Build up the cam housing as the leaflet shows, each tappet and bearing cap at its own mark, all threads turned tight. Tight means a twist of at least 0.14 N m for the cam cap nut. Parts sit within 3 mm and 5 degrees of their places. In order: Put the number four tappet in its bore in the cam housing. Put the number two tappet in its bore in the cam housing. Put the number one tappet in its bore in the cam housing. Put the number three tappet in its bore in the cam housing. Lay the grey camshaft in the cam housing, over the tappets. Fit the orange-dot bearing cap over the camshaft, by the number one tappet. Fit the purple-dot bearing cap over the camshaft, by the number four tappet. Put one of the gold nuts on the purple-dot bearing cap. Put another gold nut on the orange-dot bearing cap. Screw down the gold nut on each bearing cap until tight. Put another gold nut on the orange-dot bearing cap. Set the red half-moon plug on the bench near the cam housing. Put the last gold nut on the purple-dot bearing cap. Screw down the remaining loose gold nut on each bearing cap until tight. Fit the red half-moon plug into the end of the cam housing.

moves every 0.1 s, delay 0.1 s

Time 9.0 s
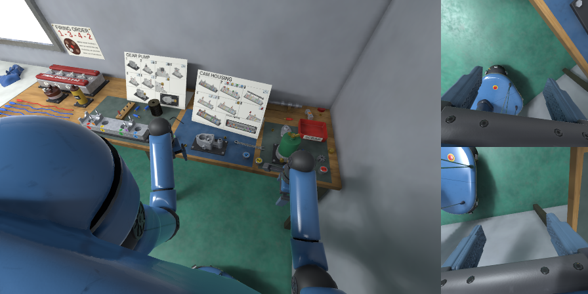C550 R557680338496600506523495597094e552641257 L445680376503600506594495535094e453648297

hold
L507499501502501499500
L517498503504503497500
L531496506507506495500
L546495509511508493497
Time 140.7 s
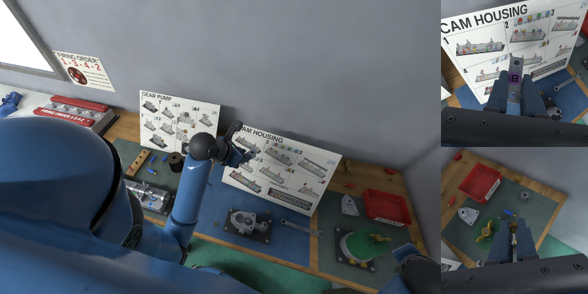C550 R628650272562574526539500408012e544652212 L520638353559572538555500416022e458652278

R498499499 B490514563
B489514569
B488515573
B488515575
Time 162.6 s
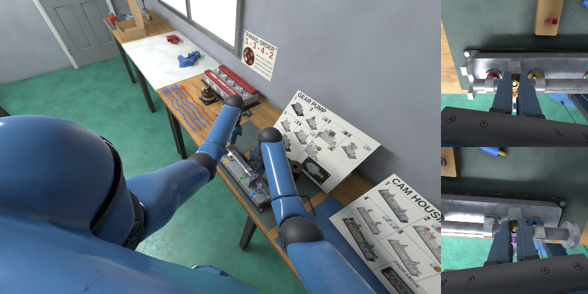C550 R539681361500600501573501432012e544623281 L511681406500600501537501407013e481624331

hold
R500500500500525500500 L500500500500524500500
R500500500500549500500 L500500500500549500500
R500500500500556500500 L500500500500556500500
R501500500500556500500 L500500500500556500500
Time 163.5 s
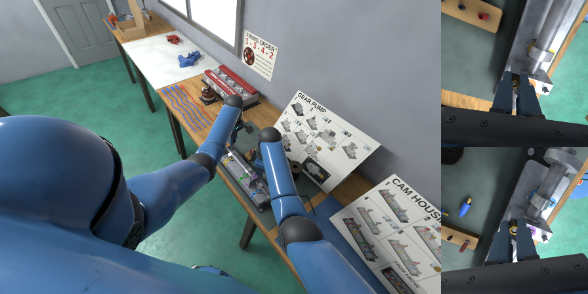C550 R539681362501600501441501419012e544622281 L512681405500600500412500452013e481624331

R500500499500557500500 L500500501500557500500
R500500499500557500500 L501500501500557499500
R500500499499557500500 L501500501500557499500
R500500498499556501500 L501500501500557500500
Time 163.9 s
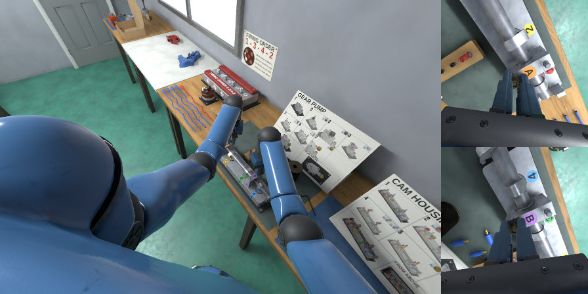C550 R540681362501600500400501494012e544621282 L511681405500600499407501537013e481624332

R500500498500556500500 L501500501500556500500
R500500498500557500500 L501500501500556499500
R500500498500557501500 L501500500500557499500
R499500499500557501500 L502500500500557499500
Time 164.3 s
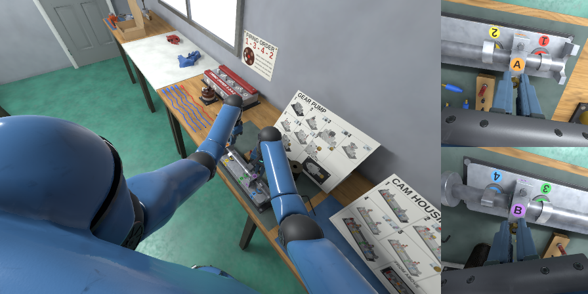C550 R540681362500600500431500572012e544622282 L511681405500600499468501595013e481623332

R499500499500557500500 L502500500500557499500
R499500499500556500500 L502500500500557499500
R499500499500556501500 L502500500500557499500
R499500499500557501500 L502500499500557499500
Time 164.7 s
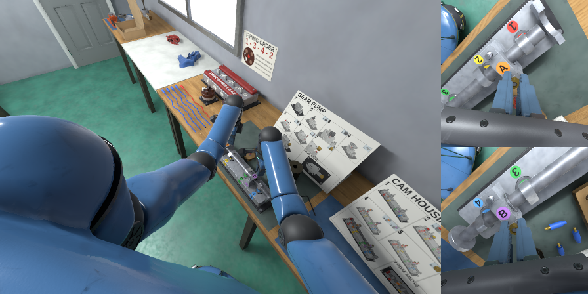C550 R540681361500600500511500599012e544622282 L511681406499600499552501585013e481623332

R499500499500557500500 L502500499500557499500
R499500499500557500500 L501500499500557500500
R499500499500557501500 L501500499500557500500
R499500500500553500510 L501500499500553500510
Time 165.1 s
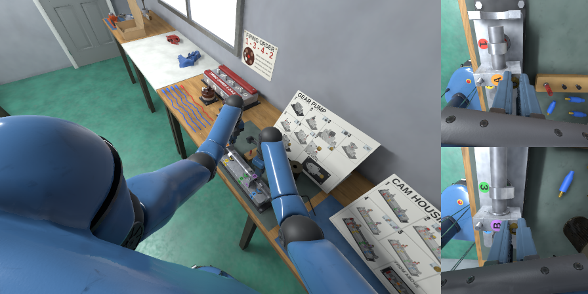C550 R540681361499600500583501555012e544622281 L511681406499600500599501515013e481624331

R500500500500533500507 L501500499500533500507
R500500500500508500500 L501500499499508500500
R500499500500478500500 L501500499499478500500
R500499500500454500500 L500499500500455500500
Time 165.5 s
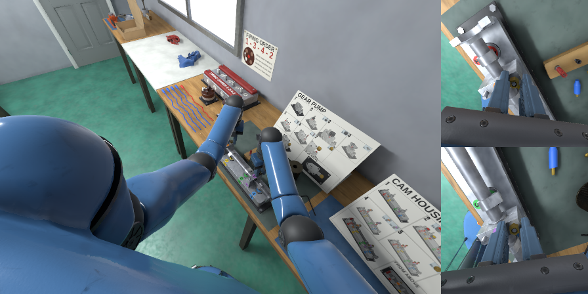C550 R540681361500600500590501543019e544622281 L512681406499600500600501501020e482624332

R500499500500445500500 L500499500501445500500
R500499500500444500500 L500499499500443500500
R500499500500443501500 L500500499500443500500
R500500500500443501500 L500499500500443500500
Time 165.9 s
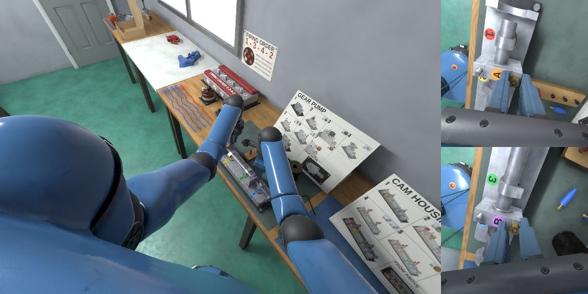C550 R540681361499600499526501596019e544622282 L512681406499600500565501576020e482624332

R500500500500443500500 L500499500500443500500
R500500500500443500500 L500500500500444500500
R500499500500444500500 L500500500500444500500
R500499500500443500500 L500499500500443500500
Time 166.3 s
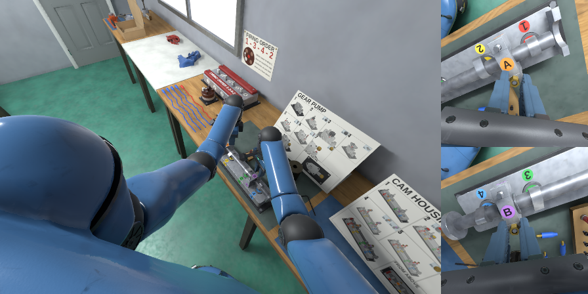C550 R540681361500600499443501582019e544621282 L512681406500600499484501599020e481623332

R500500500500443500500 L500499500500443500500
R500500500500443500500 L500500499500443500500
R499499499500444500500 L500500499500443500500
R499499499500444500500 L500499500500443500500
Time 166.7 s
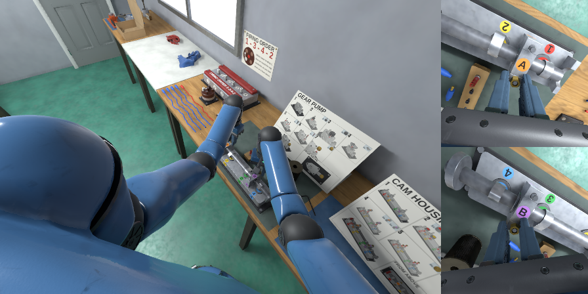C550 R540681361500600500400501509019e544622282 L512681406500600499414501551020e481624332

R500500499500443500500 L500499500500444500500
R500500500500443500500 L500499500500444500500
R500499500500443500500 L500500500500443500500
R500499500500443500500 L500500500500443500500
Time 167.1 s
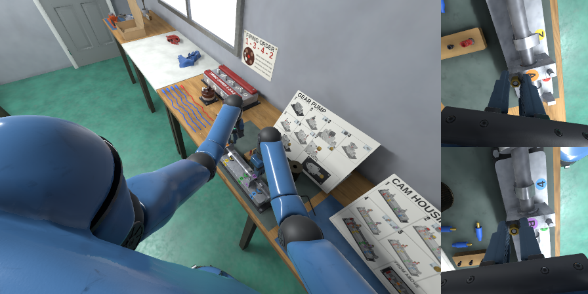C550 R539681361501600500429500429019e544622281 L512681406501600500406501467020e481624332

R500500499500443500500 L499500499500443500500
R500500499500444500500 L500499499500443500500
R500499499500444500500 L500499500500443500500
R500499499500443500500 L500499500500444500500
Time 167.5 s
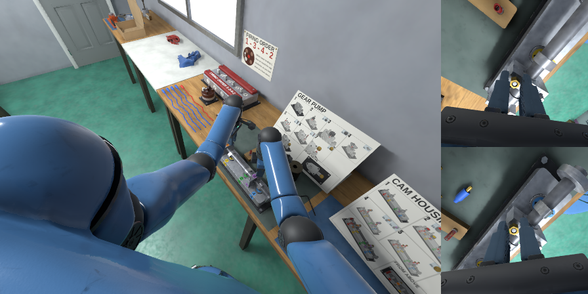C550 R539681361500600500508500400019e544623281 L512681406500600500465500406020e481624331

R500500500500443500500 L500500500500444500500
R500500500500447500481 L500500500500447500481
R500500500500467500500 L500499500501467500500
R500500499500488500500 L500499499501488500500
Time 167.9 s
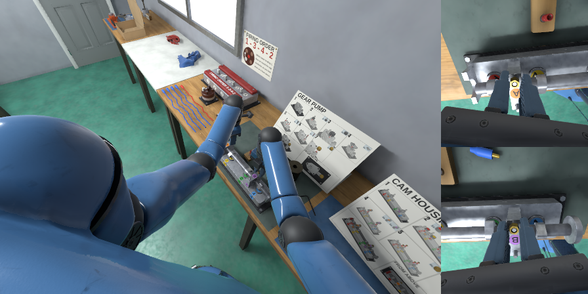C550 R539681361500600500572500431019e544622281 L511681406500600501535501406019e481624331

L500500499
hold
hold
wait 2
R500500500500524500500 L500500500500524500500
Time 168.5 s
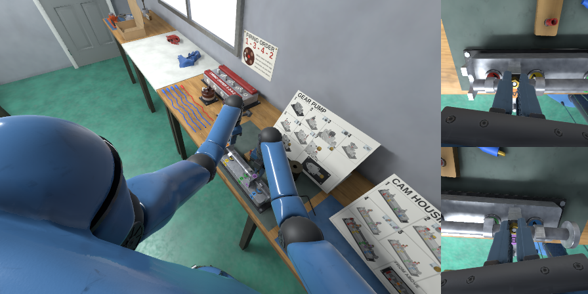C550 R539681361500600501573501432012e544623281 L512681406500600501537501407013e481624331

R500500500500549500500 L500500500500548500500
R500500500500556500500 L500500500500556500500
R500500500500556500500 L500500500500557500500
R501500499500557500500 L500500500500557500500
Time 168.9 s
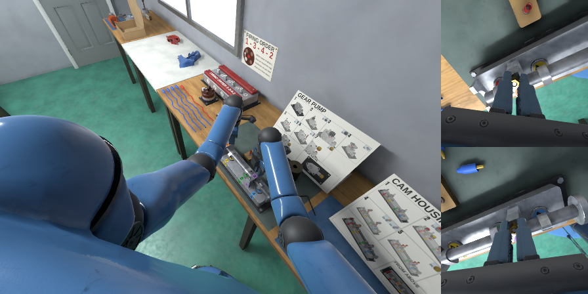C550 R539681361500600501513501401012e544622281 L512681406501600500469501405013e481624331

R501500499500557500500 L500500501500557500500
R501500499499557500500 L500500501500557500500
R500500499499557500500 L500500501501556500500
R500500499499557500500 L500500501501556500500
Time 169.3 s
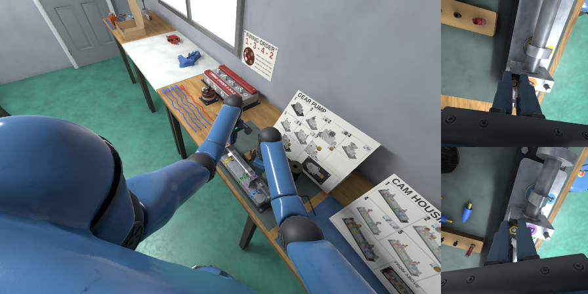C550 R540681362500600501432501426012e544622282 L512681405501600499407501462013e481624332

R500500499499556500500 L500500501501557500500
R500500499500556500500 L501500501500557500500
R500500499500557500500 L501500501500557500500
R500500499499557500500 L501500501501557499500
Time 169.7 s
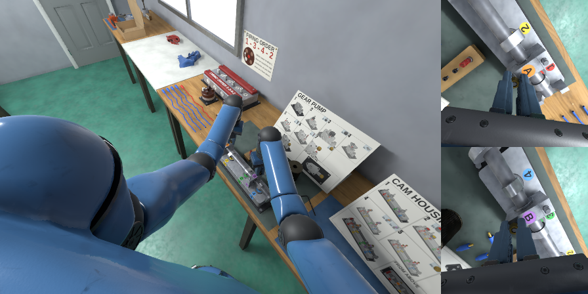C550 R540681362501600500400501504012e544622282 L511681405500600499412501547013e481624332

R500500499499557500500 L502500501500557499500
R500500499500556500500 L502500501500556500500
R500500499500556500500 L502500500500557499500
R500500499500557500500 L502500500500557499500
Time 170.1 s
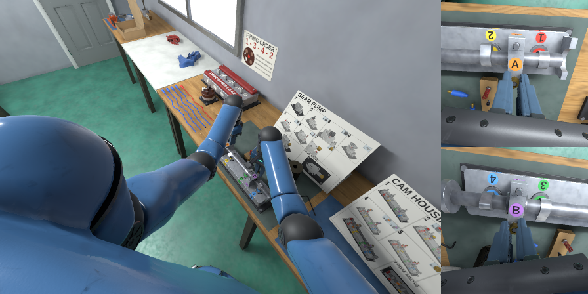C550 R540681362500600499439501579012e544621282 L511681406499600499479501598013e481623332

R499500499500557500500 L502500500500557499500
R499500499500557501500 L502500500500557500500
R499500499500557500500 L502500499500557500500
R499500499500556500500 L502500499500557499500
